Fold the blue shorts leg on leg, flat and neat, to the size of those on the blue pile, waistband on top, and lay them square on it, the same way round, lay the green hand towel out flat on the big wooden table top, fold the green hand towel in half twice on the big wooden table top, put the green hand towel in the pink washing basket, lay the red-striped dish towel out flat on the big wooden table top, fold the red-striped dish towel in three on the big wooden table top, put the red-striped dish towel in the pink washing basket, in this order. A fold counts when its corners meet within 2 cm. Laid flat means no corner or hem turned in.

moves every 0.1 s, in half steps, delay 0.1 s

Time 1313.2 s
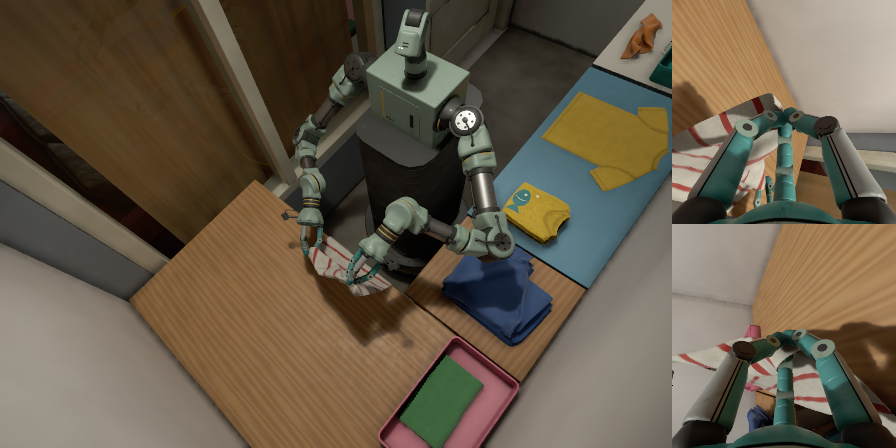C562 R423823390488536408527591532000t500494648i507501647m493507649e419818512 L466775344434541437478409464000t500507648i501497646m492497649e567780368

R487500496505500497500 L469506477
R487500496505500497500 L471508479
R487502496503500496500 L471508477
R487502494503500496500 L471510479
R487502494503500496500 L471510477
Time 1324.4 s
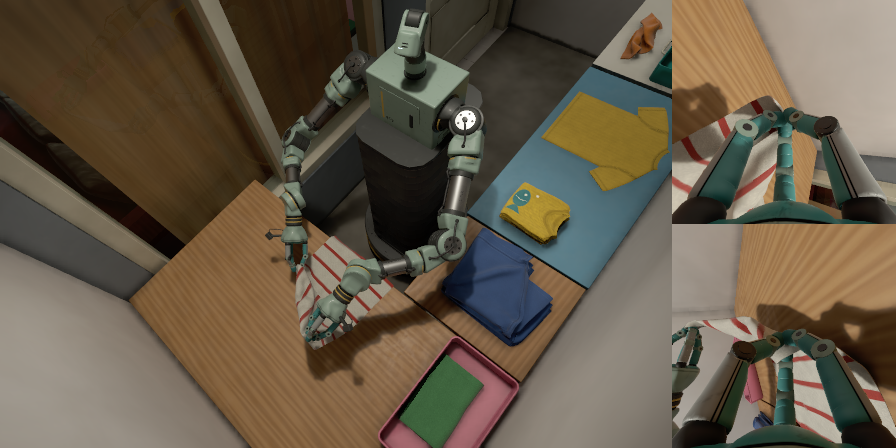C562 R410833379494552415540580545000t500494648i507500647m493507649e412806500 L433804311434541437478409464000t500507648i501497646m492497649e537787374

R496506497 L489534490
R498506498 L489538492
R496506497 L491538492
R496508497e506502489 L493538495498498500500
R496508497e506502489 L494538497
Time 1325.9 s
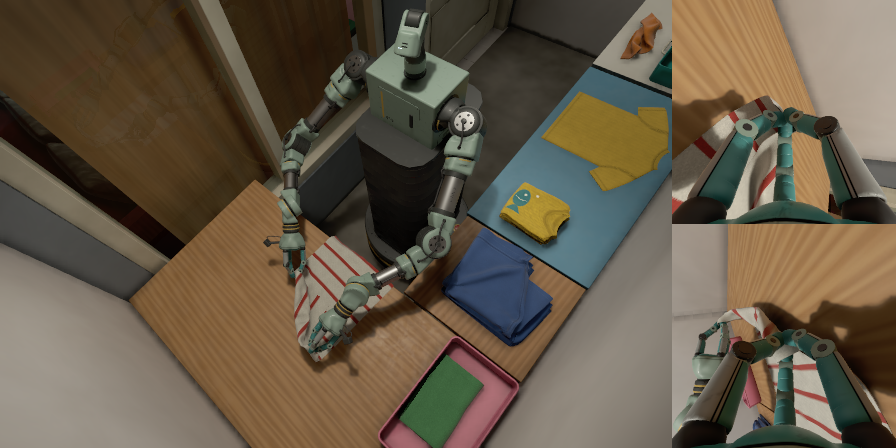C562 R407839376497556417544575550000t500494648i507500647m493507649e413805496 L430831308435541436478409465000t500507648i501497646m492497649e529797381

R498504502505500497500 L501536504
R500502500505500495500 L501532504
L503524505
R502500502 L501516504
R502498502
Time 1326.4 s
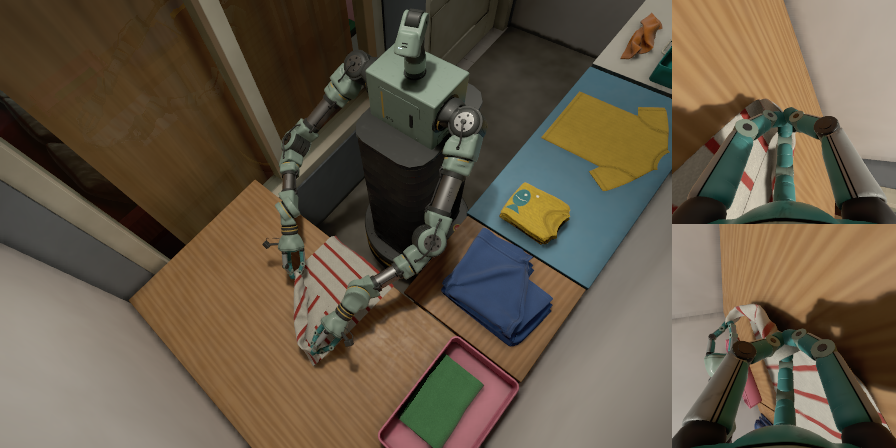C562 R407841376498559419546572552000t500494648i507500647m494507649e413804494 L429838308435540436478409465000t500507648i501497646m492497649e526799384

R502498502 L501500504
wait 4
L504496503
L506496503
hold
hold
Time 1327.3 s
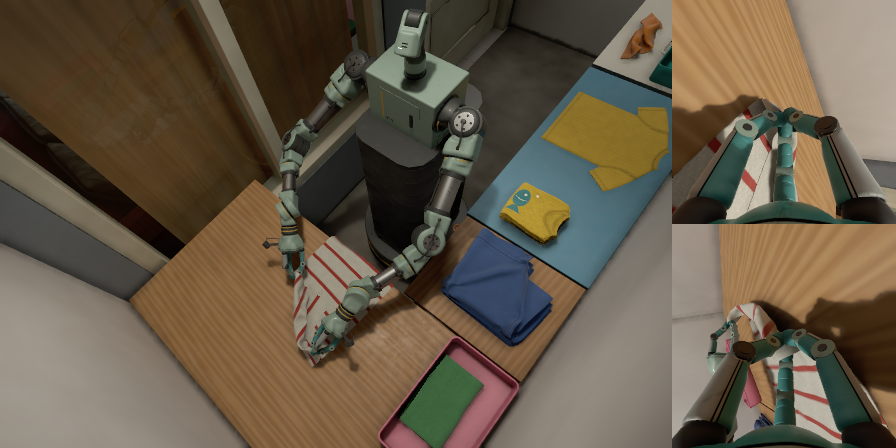C562 R407841376498559419546572552000t500494648i507500647m494507649e413804494 L430839308435540436478409465000t500507648i501497646m492497649e526799384

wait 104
R501496504t500527481i468486472m533477469 L503494505t500474482i474518475m534518470
Rt500505493i487497488m513489486 L503494507t500497494i496505492m512505488
R501494508t500478500i514512498m485505497 L505494507t500523499i527487501m480487498
R500494510t500471500i522516500m473512498 L507494509t500535500i539480501m473482498
R500492512t500467500i529521502m469515500 L509492510t500535500i542478502m471481500
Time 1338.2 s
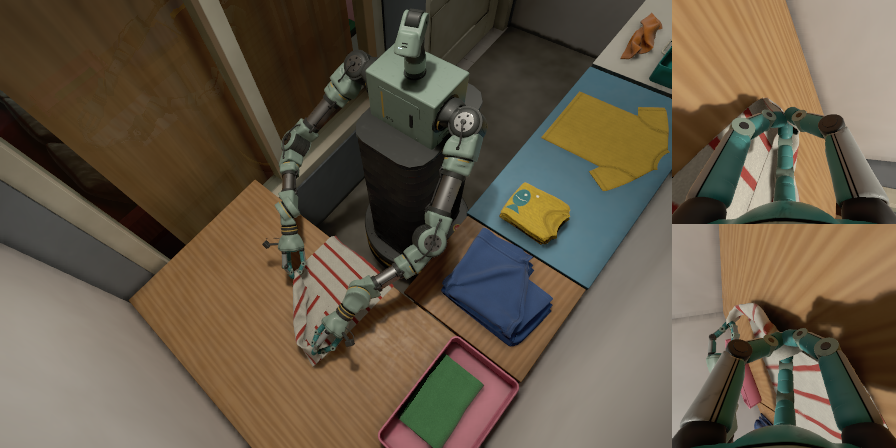C562 R407840376498559419546572552009t500485646i510504644m490507645e413804495 L430839308435540436478409465014t500518646i510493645m487493646e527799383

R499490516t500482499i520513502m479511501 L512490514t500524499i525486500m477486500
R497484532t500493499i509506500m492505500 L521482522t500510499i510494500
R494476548m499501500 L532476528m494497500e546520494
R496472560 L541470535502500500500e558524494
R502470559501498504500 L546472542504500503500e561524496
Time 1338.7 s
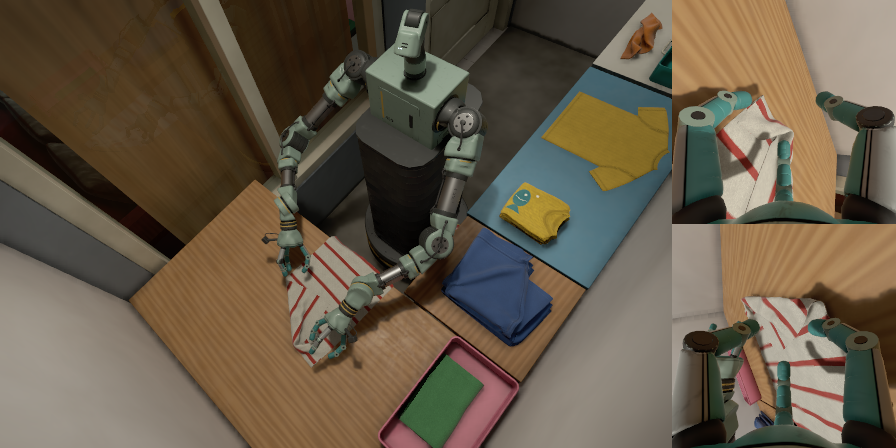C562 R405838382498559419546573551063t500460646i534520646m465520646e409803502 L434836312435541436478409465081t500549646i542476647m459476646e536803382

R514476551502496512500 L547476544508496503500
R522480538501492520500 L545482544513492506500
R527486531502492527500 L543486544519490507500
R526488527501492531500 L541488543521490508500
R524488524503492531500 L542488542521490508500
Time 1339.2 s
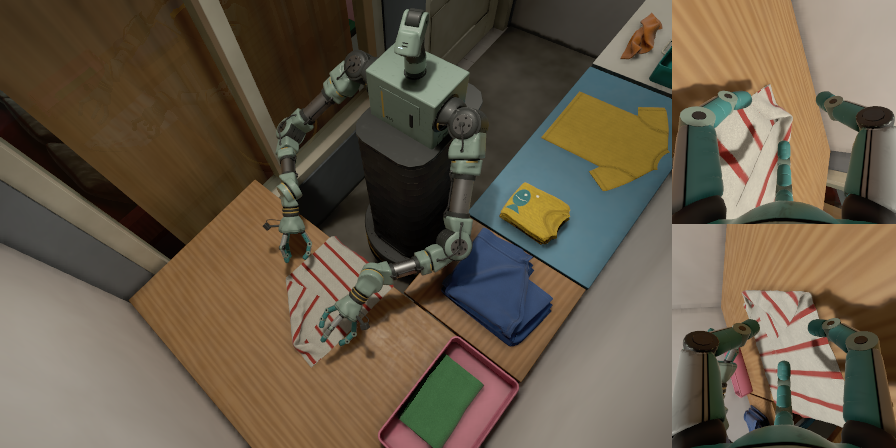C562 R409834392494559419534577554063t500460646i534520646m466520646e407804510 L444832321436544437483412456081t500549646i542476647m459476646e549808382

R524490524503492531500 L540488541519490507500
R524490524503492531500 L540490541519488507500
R524492526501492531500 L539490543519488507500
R524490524501492531500 L539492543521490508500
R524492526501492531500 L542492542521490508500
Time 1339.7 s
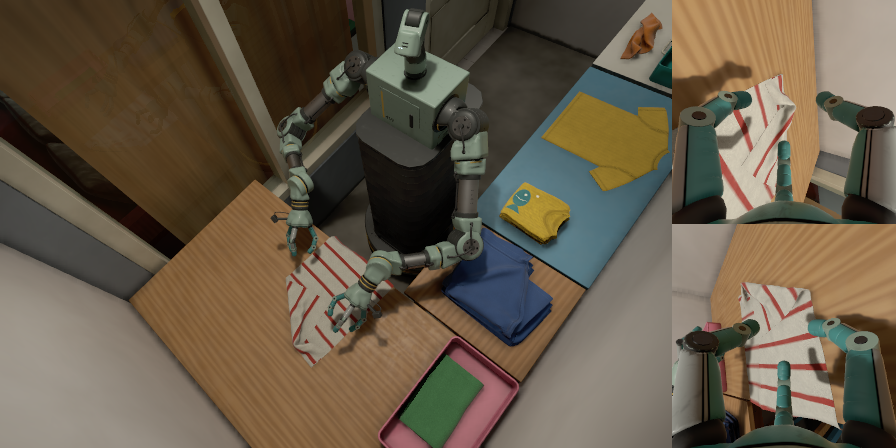C562 R413832397485558420512582556063t500460646i534520646m466520646e408805513 L452830330439550438493419442081t500549646i542476647m459476646e557811384

R526494525503492531500 L540492541521490508500
R528496527503492531500 L541494543519490507500
R528494527503492531500e509516510 L541494543519490507500
R530496529501492529500 L543496544519488507500
R533498532504490527500 L543496548519486505500
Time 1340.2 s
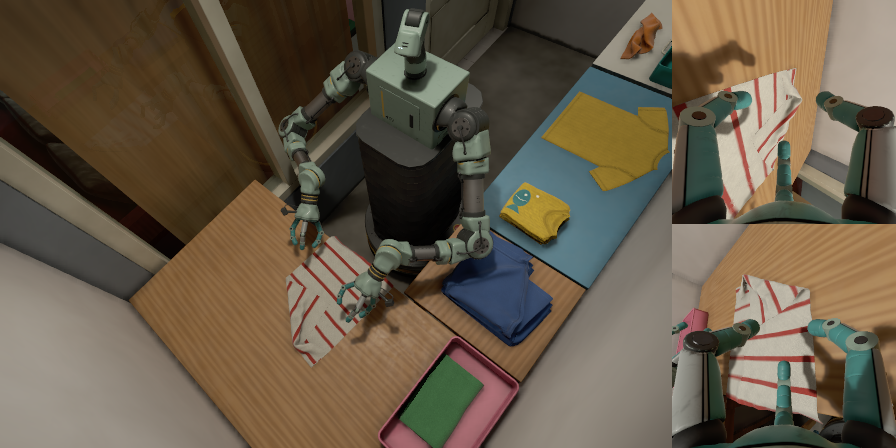C562 R419831402477555420489581558063t500460646i534520646m466520646e409808516 L461830339440555442502429430081t500549646i542476647m459476646e565814386

R536498537506488527500 L545498548518484503500e519522519
R540500539509486528500 L548500551516484501500e518524523
R546504542509486528500 L550504553514484500500
R550506543510486526500 L550506555514484500500
R552510543510486526500 L550510555514482500500
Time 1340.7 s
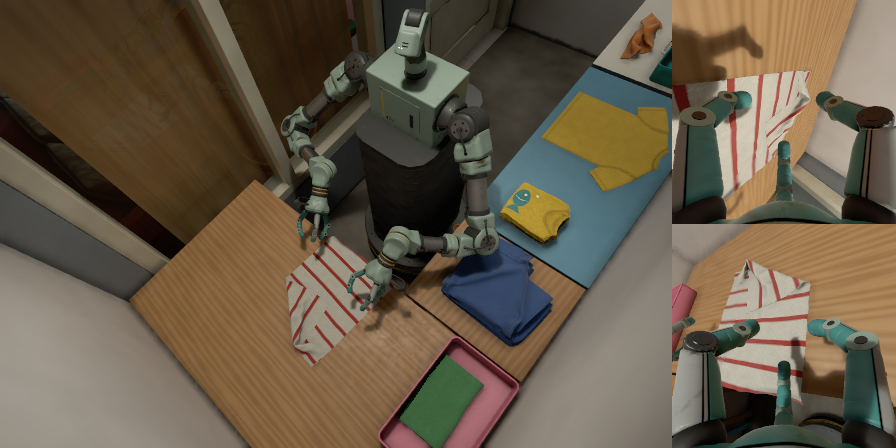C562 R427832410473553420467573560063t500460646i534520646m466520646e410810519 L472830350446561443512438422081t500549646i542476647m459476646e570818391

R552510541510486526500 L550512553514482500500
R550514539510486526500 L550514553516482501500
R549514535509486528500 L546516550516482501500
R544518530509488528500 L545516548514484500500
R537520522508488526500 L539520543512486500500
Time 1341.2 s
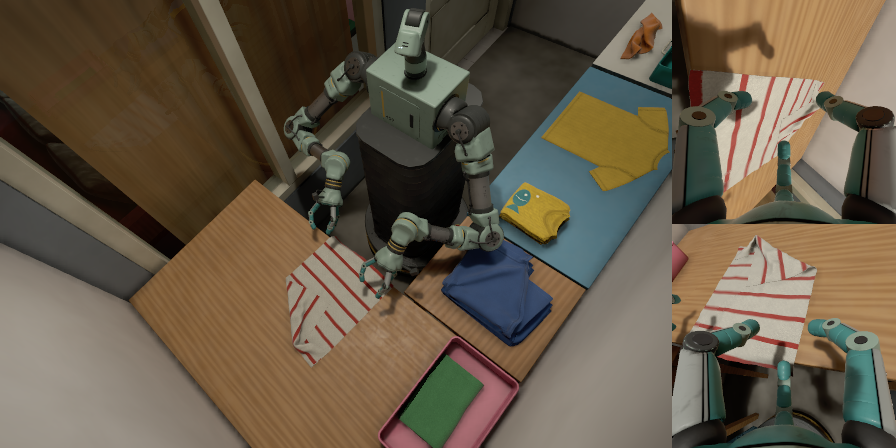C562 R438835418470553421447560560063t500460646i534520646m466520646e413814519 L482834361453567443524448418081t500549646i542476647m459476646e575823397

R530528517509488522500 L536524539510488500500
R524542512507488517500 L533534532
R521556510506490515500 L530544529
R517566505504492513500 L526550525
R516566503504492511500 L523548522
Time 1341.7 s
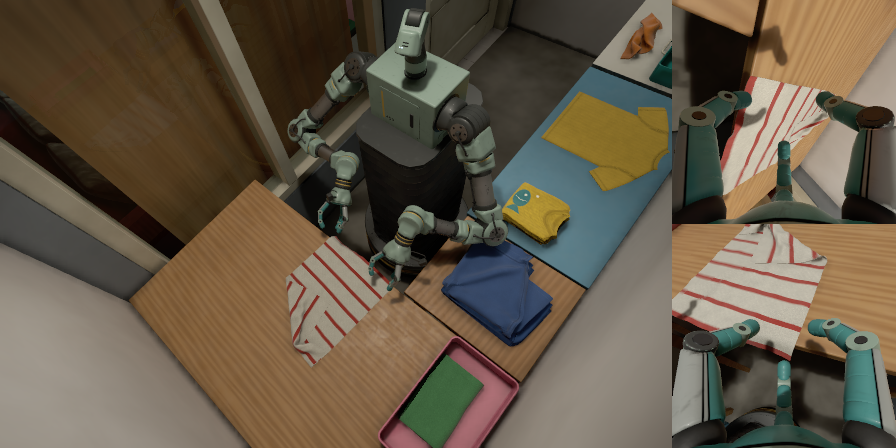C562 R443842421469553421435549558063t500460646i534520646m466520646e415816520 L489841368456571444529452417081t500549646i542476647m459476646e580826402

R512558502505494509500 L518540515e527508523
R506542501503494507500 L512530510
R504524501501498504500 L507516505
hold
L502500502
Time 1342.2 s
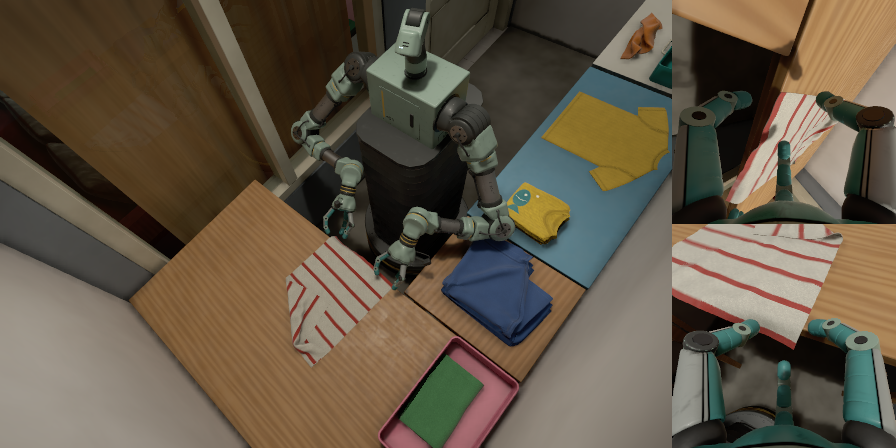C562 R445854421469553421429542557063t500460646i534520646m466520646e418819520 L493849371456571444529452417081t500549646i542476647m459476646e586827406

hold
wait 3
L498498500
hold
hold
hold
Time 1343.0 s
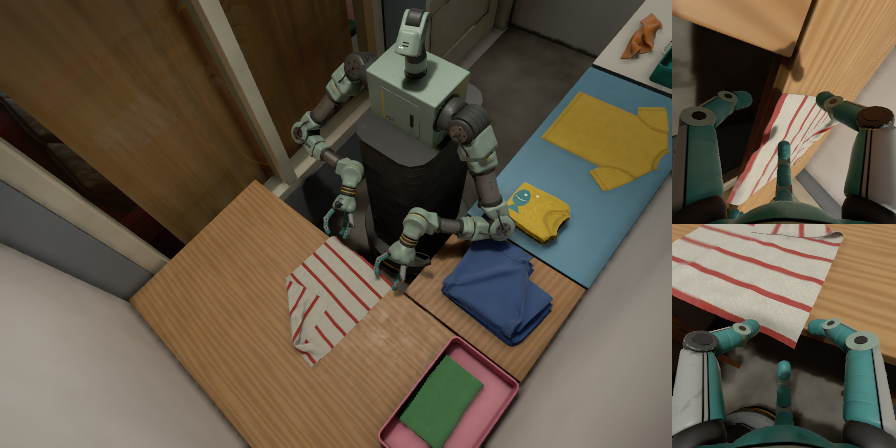C562 R446854421469553421429542557063t500460646i534520646m466520646e418819520 L493850371456571444529452417081t500549646i542476647m459476646e586828406

hold
R498498498t500495500i505503500m495503500 L498498500
R497498491 L495498495
R496498485 L491500490
R495498479m498501500 L488502486
R494500477 L487504484
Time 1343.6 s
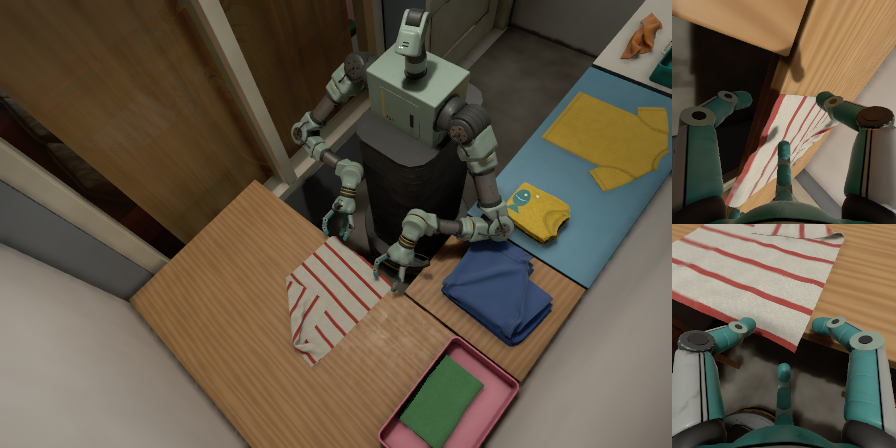C562 R445855419469553421429542557073t500456646i538522646m461523646e418819518 L491850369456571444529452417081t500549646i542476647m459476646e585827406

R492500476 L487506484
R492500476 L488508486
R492498476 L490512488
R492496476 L491514490
R490496478 L493514495
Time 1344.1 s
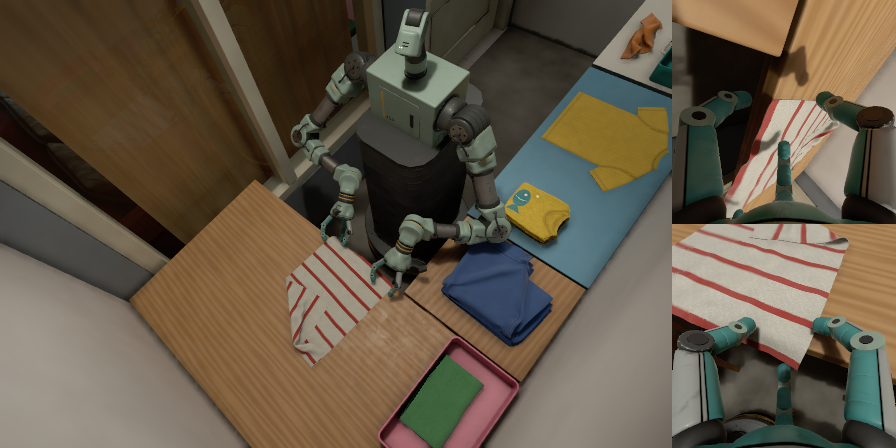C562 R443855413469553421429542557073t500456646i539522646m461523646e417818514 L489853365456571444529452417081t500549646i542476647m459476646e583827404

R489496484 L496512497
R492496488 L498508500
L502504502
R498496498
hold
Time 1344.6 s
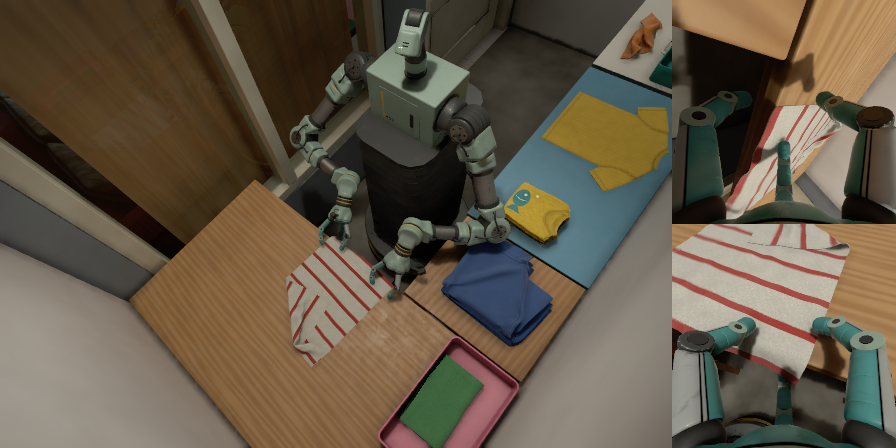C562 R441855410469553421429542557073t500456646i539522646m461523646e417817512 L488855365456571444529452417081t500549646i542476647m459476646e582827405

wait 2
R502494502t500505500i496498500m504498500 L500496502498500500500
R501492504498500502500
R501486504i496498500m504498500 L500498502
R501484506t500505500i496498500m504498500
R503482507i496498500m504498500
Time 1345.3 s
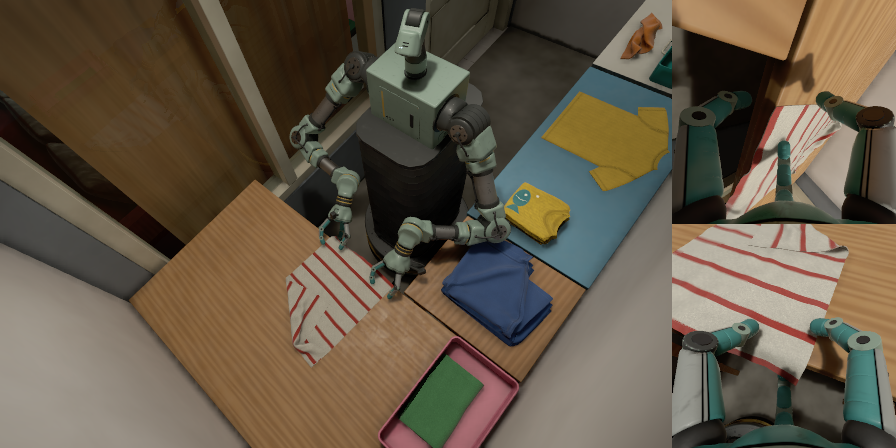C562 R441854411468552421429542556065t500460646i535520646m465521646e417817512 L488855365456570444529452417081t500549646i542476647m459476646e582828405

R503482507t500504500i496498500m504497500
R505480509t500504500i496497500m499500500
R505482509t500504500i496497500
R506482511t500504500i496497500
R506486511t500504500i496498500
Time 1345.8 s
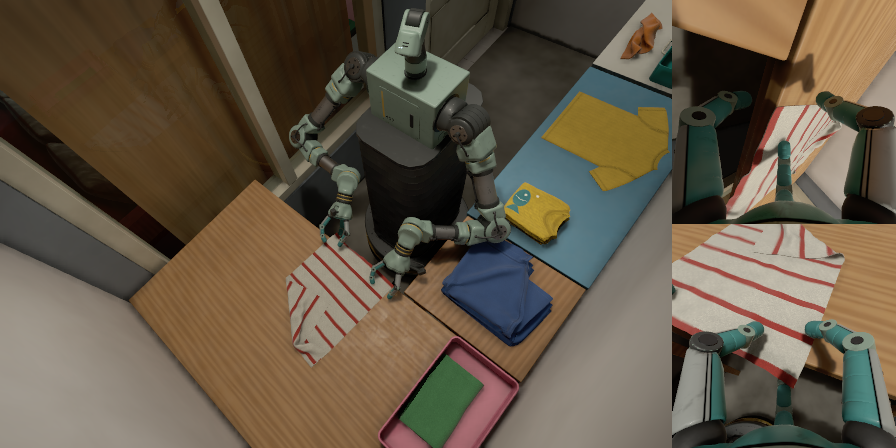C562 R442850412468552421429542556055t500467646i529517646m465520646e416816513 L488855365456570444529452417081t500549646i542476647m459476646e582828405

R507490509t500504500i496498500 L500498502
R505494507t500504500i496498500
R503498507t500504500i496498500
R503502507t500504500i496498500
R503504507t500504500i496498500 Lm500499500
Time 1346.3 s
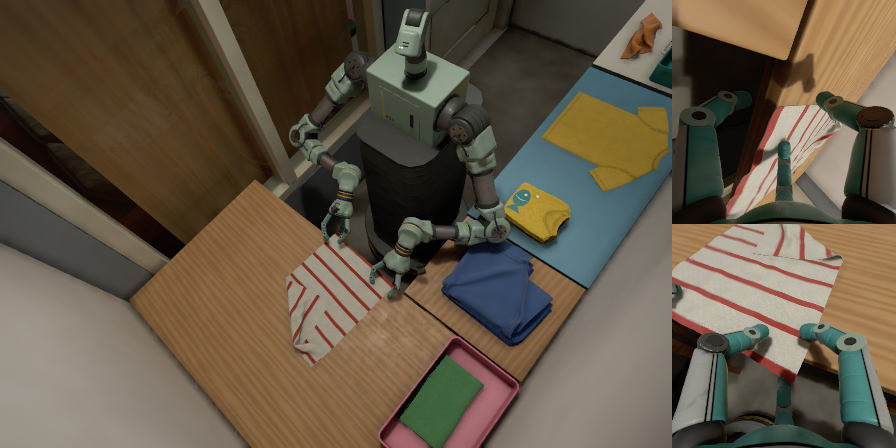C562 R443849413468552421429542556048t500472646i524514646m465520646e416816513 L488855365456570444529452417081t500549646i542476647m458477646e582828405

R503504507t500504500i496498500
R501504506t500504500i496498500
R501504506t500504500i496498500
R501504506t500504500i496498500
R503504507t500504500i496497500
